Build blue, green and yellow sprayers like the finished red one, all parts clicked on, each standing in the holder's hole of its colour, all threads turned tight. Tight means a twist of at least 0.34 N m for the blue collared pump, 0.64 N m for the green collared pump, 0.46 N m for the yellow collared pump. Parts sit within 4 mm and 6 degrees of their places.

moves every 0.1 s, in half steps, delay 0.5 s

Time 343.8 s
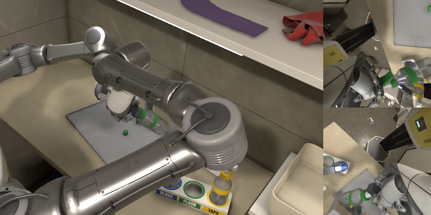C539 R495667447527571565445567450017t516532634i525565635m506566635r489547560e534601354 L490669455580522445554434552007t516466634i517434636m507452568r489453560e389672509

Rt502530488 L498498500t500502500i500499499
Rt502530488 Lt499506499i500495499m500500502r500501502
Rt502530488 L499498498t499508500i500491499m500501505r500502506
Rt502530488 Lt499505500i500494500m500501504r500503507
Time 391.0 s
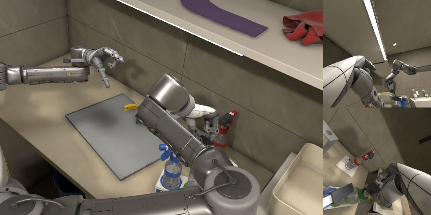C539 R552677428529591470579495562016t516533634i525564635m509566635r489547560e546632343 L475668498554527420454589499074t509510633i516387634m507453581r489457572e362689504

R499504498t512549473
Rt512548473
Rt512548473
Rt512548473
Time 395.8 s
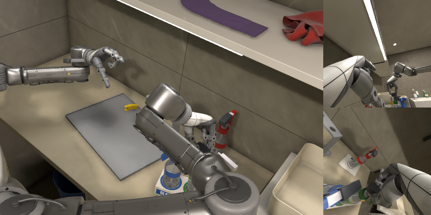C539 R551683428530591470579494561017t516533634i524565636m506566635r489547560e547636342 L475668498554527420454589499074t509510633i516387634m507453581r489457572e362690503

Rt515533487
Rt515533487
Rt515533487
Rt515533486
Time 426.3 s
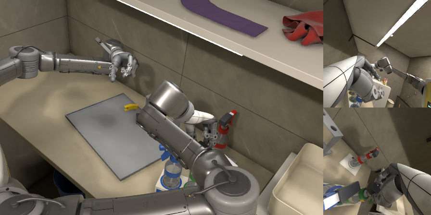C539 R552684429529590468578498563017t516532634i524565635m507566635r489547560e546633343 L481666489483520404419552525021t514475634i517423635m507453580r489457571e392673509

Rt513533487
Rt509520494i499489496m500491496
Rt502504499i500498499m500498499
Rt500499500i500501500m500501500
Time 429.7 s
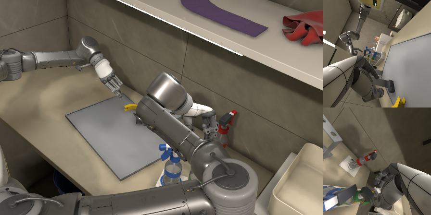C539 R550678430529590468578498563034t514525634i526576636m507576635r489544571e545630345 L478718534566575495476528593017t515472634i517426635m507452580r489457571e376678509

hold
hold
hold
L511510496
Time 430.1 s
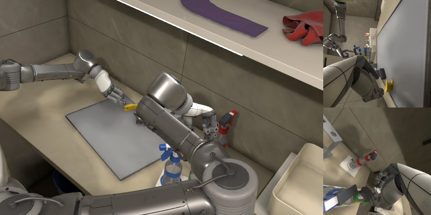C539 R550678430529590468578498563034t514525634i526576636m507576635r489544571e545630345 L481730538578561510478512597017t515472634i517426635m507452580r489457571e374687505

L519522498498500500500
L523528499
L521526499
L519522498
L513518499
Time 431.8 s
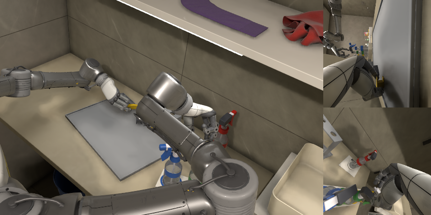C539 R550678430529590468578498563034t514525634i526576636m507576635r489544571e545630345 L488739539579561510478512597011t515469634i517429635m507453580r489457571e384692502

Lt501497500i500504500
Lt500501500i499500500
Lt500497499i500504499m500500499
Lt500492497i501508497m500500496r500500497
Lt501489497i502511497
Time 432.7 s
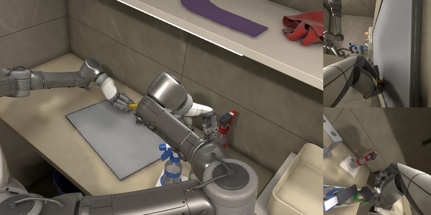C539 R550678430529590468578498563034t514525634i526576636m507576635r489544571e545630345 L488739539579561510478512597005t516465634i517434635m507452580r489457571e384692502

Lt501490497m500500497r500499497
Lt500492498i500506498r500500498
Lt500497499i500502499m500500501r500500501
Lt500501500i500499500
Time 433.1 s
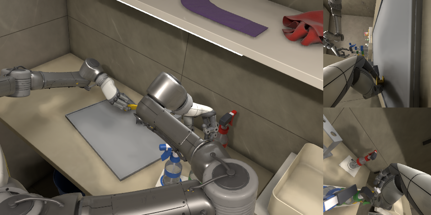C539 R550678430529590468578498563034t514525634i526576636m507576635r489544571e545630345 L488739539579561510478512597003t516463634i518436635m507452576r489457567e384692502

hold
Lt500501500
Lt500501500i500499500
Lt500503500i500497500
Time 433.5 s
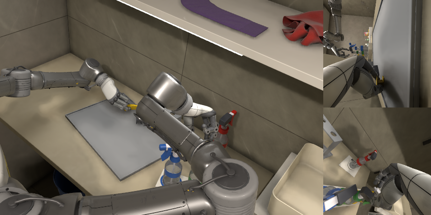C539 R550678430529590468578498563034t514525634i526576636m507576635r489544571e545630345 L488739539579561510478512597003t516463634i518436635m507452572r489456563e384692502

Lt499506500i500493500m500500502r500500502
Lt499506500i499494500r500500504
Lm500500502r500500505
L499494498i499498500m499500502
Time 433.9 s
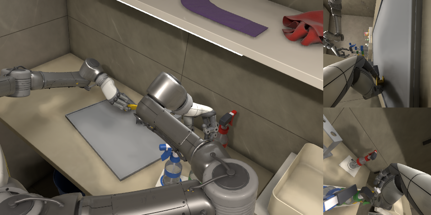C539 R550678430529590468578498563034t514525634i526576636m507576635r489544571e545630345 L488739539579561510478512597005t516465634i518434635m507452574r489456565e384692502

L491486496m499500502r500500502
L485474494m500500502r500500501
L479466495m500500502r500500501
L477464495m500500502
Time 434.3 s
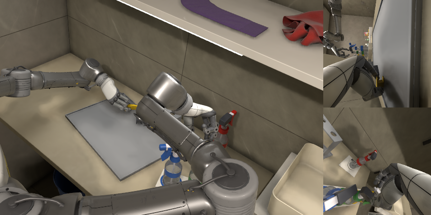C539 R550678430529590468578498563034t514525634i526576636m507576635r489544571e545630345 L488739539579561510478512597013t515470634i517429635m507452575r489457567e384692502

L481468495
L487476495500500500500m500500502
L493486496
hold
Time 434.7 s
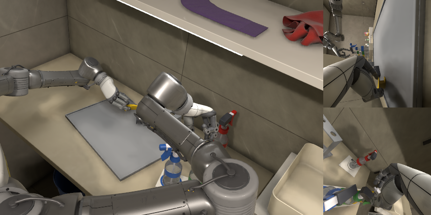C539 R550678430529590468578498563034t514525634i526576636m507576635r489544571e545630345 L486736539579561510478512597016t515472634i517427635m507452577r489457571e381691503

hold
L520484494490484498500
L541470493478468497500
L557460495468456495500
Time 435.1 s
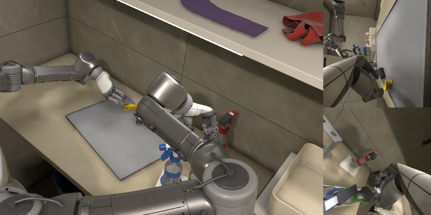C539 R550678430529590468578498563034t514525634i526576636m507576635r489544571e545630345 L482730538579561510478512597016t515472634i517426635m507453579r489457571e375688505

L564456500461448491500
L560456506458444488500
L553456510456444488500
L544458514454446487500
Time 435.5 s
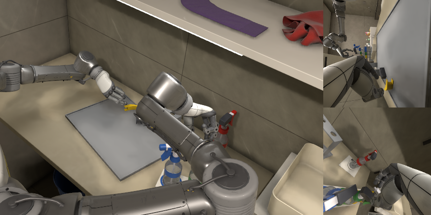C539 R550678430529590468578498563034t514525634i526576636m507576635r489544571e545630345 L483729538578561512474515595016t515472634i517426635m507453580r489457571e374688505

L536464514450448486500
L527468517448450486500
L519472517448450486500
L512478517448452486500
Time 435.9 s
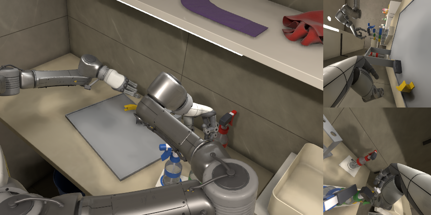C539 R550678430529590468578498563034t514525634i526576636m507576635r489544571e545630345 L496721539575562522445540573016t515472634i517426635m507453580r489457571e374692503

L506482518446454485500
L500488518446456485500
L496494518444456485500
L491502514444456485500
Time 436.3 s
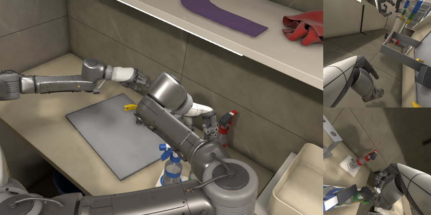C539 R550678430529590468578498563034t514525634i526576636m507576635r489544571e545630345 L504714543571566526429564530016t515472634i517426635m507453580r489457571e374696501

L485506511444458485500
L480512508442458486500
L474520504442460486500e500512492
L471526500442460486500
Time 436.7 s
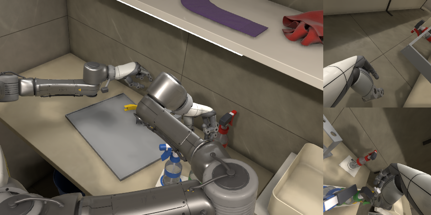C539 R550678430529590468578498563034t514525634i526576636m507576635r489544571e545630345 L505711547569569522434572479016t515472634i517426635m507453580r489457571e373697500

L466530494441460488500
L460538485441460490500
L456542477441462490500
L450546468441464490500e483528477
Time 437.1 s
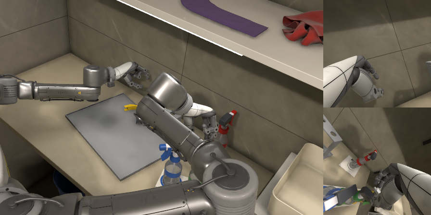C539 R550678430529590468578498563034t514525634i526576636m507576635r489544571e545630345 L502712550571569514455559433016t515472634i517426635m507453580r489457571e372700499

L447548461444466493500
L455540463460476497500
L468528470474486498500
L483512484
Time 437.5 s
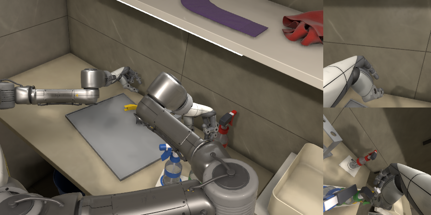C539 R550678430529590468578498563034t514525634i526576636m507576635r489544571e545630345 L495719549574567505483526405016t515472634i517426635m507453580r489457571e370704495

L496502493496498501500
hold
hold
hold
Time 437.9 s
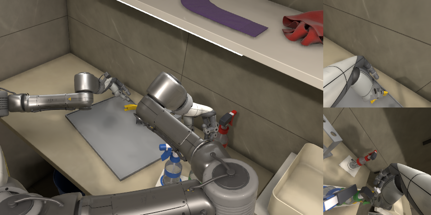C539 R550678430529590468578498563034t514525634i526576636m507576635r489544571e545630345 L485728542578563498506489401016t515472634i517426635m507453580r489457571e365710490

L501510494504498499500
L505522489506496499500
L511528490
L513528495
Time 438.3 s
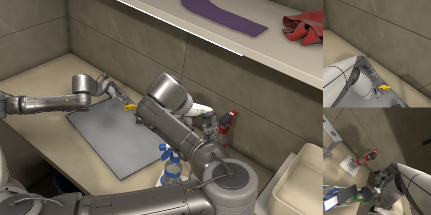C539 R550678430529590468578498563034t514525634i526576636m507576635r489544571e545630345 L484730540578562496509483402016t515472634i517426635m507453580r489457571e363712489

L513524497e520508494
L511518496e517506498
L507508497e513504499
Le508502500
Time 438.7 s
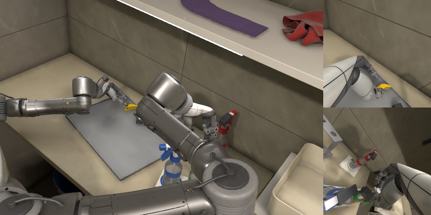C539 R550678430529590468578498563034t514525634i526576636m507576635r489544571e545630345 L484733540578562498510485402016t515472634i517426635m507453580r489457571e364714487

hold
hold
Lt501496500i500503500
hold
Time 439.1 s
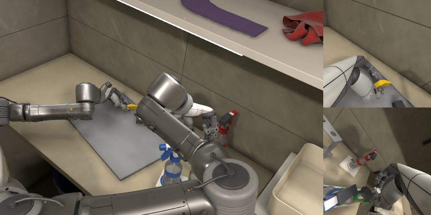C539 R550678430529590468578498563034t514525634i526576636m507576635r489544571e545630345 L487738539578562499510486402016t515472634i517426635m507453580r489457571e367716485

hold
Lt500497500i499503500
hold
Lt500498501i500503501
Lt500498500i500504500
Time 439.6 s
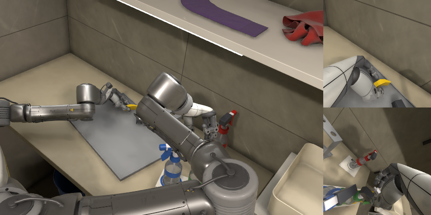C539 R550678430529590468578498563034t514525634i526576636m507576635r489544571e545630345 L487739539578562499510486402014t515470634i517428635m507453580r489457571e367717485

Lt501497500i501505500
Lt501496500i501506500
hold
Lt500497499i500503499m500501499
Lt501493498i501507497m500501497r500500498
Lt501489496i502511495m500500496r500500497
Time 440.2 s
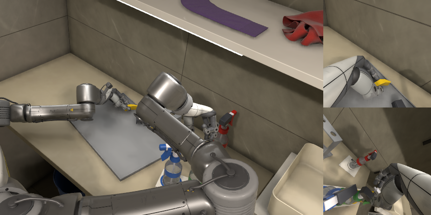C539 R550678430529590468578498563034t514525634i526576636m507576635r489544571e545630345 L487738539578562499510486402007t516466634i516432636m507453580r489457571e367717485

Lt501490496i502510496m500500496r500500497
Lt501489497i501511497m500500497r500500497
Lt501489497m500500497r500500497
Lt501490498m500500497r500500497
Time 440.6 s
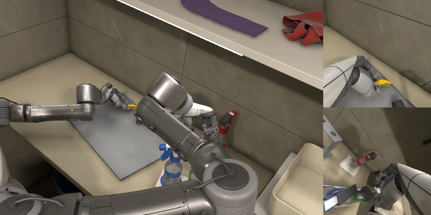C539 R550678430529590468578498563034t514525634i526576636m507576635r489544571e545630345 L487738539578562499510486402004t516465635i517435636m507453580r489457571e367717485

Lt501490497m500500497r500500497
hold
Lt501490497i502511496m500500497r500499497
hold
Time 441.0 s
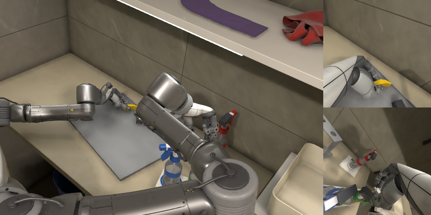C539 R550678430529590468578498563034t514525634i526576636m507576635r489544571e545630345 L487739539578562499510486402002t516463633i517436635m507453576r489457568e367717485

Lt501490497m500500497r500499498
L500498500
Lt501490497m500499498r500499498
hold
hold
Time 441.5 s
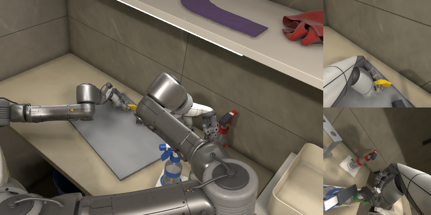C539 R550678430529590468578498563034t514525634i526576636m507576635r489544571e545630345 L487738539578562499510486402002t516463634i517436636m507453572r489456564e367717485

Rt500499500i500502500
Rt499492501i499511502m499490494
Rt496479502i495524502m498476476
Rt495470500i495530499m499472456
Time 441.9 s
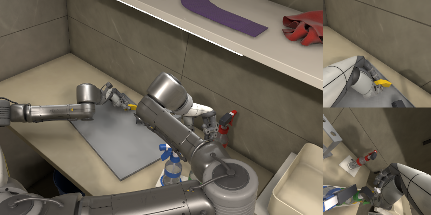C539 R550678430529590468578498563034t514525634i526576636m507576635r489544571e545630345 L487739539578562499510486402003t516463634i517436635m507452569r489455561e368716485

Rt496473498i494524497m502482457
Ri495513497m502497473
Rt499493498m500500488
Rm500500495
Rm500499497
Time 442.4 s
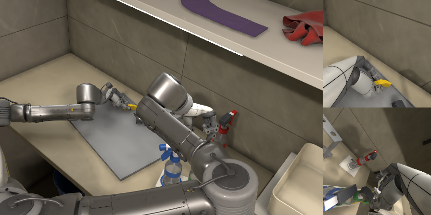C539 R550678430529590468578498563048t512512636i523594638m503557620r489544571e545630345 L487739539578562499510486402003t516463634i517436635m507452568r489455560e368716485

R491496502503494497500t501506501i499497501m500500498 L492486498
R475494511505482495500t501509501i499494501 L482468498
R452490522508470492500t502512501i500491501 L472448498499500498500
R430486535509464490500t502510500i500490500e496496516 L466432496495504495500e464466524
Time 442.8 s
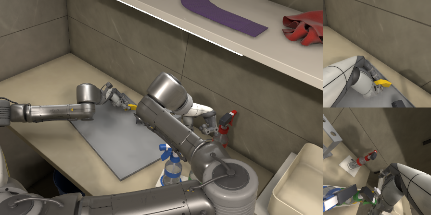C539 R550678430529590468578498563073t509490633i517612634m507547583r489544571e545630345 L487739539578562499510486402003t516463634i517436635m507452568r489455560e368716485

R416484544509462490500t502510500i500490500e493494529 L468422486486510489500e454458528
R411482549508462492500t502509500i500490500 L479418468474516478500e453460524
R410486551508462492500t502510500i500489500 L494420447466522471500
R413486550510464492500t502510500i500489500 L505426433464524469500
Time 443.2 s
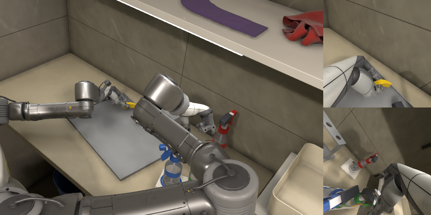C539 R547677432534590473572494569064t510497634i516607636m507547580r489544571e545630345 L485734539578562499510485402003t516463634i517436635m507452568r489455560e366716486

R415488550510464492500t502509500i500489500 L515432426464524469500
R414488552508466492500t501509500i500490500e484502552 L520436421464524469500
R416490554509464490500t501507500i500495500e482502551 L525440418462524469500
R417492555511464490500t499496500e483508547 L527444418462524469500
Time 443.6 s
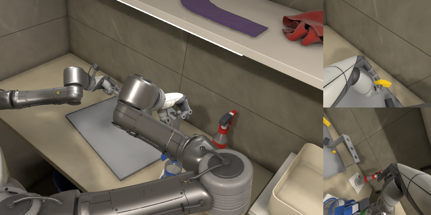C539 R530674443546588489550485585045t512509634i516594636m507547580r489544571e544629351 L480718534585551485500472404003t516463634i517436635m507452568r489454560e356709490

R419496557510462492500t500504499i501490498m500500499r500500499e481514547 L530448415463524467500
R422502560510460492500t500499500i500498500m500500501r501500500e482516543 L533448411461526466500
R432510562511460490500i500499500m500500501r501500500 L534454414459526466500
R447520562511460490500t501511498i501491498m500500499r500500499 L536456416459528464500
